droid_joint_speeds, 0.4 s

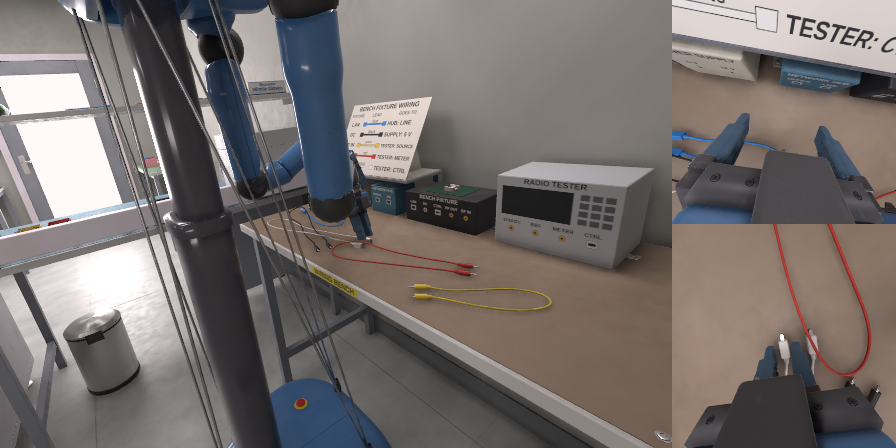R joints -50 3 97 -14 -110 124, 336 9 27, 6 -28 -96, -98 -21 0, 23. L joints 1 -4 123 1 -95 -1, 477 221 133, 41 0 -91, 0 -100 0, 94. Torso joints 777. Base. Camera -252 -743 403, 52 79 -33, 81 -57 -11

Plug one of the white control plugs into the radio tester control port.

[0.00, 0.00, -0.09, 0.01, 0.09, 0.02, 1.00, 0.00, 0.00, -0.01, 0.00, 0.00, 0.00, 0.00, 0.000, 0.000, 0.000, 0.000]
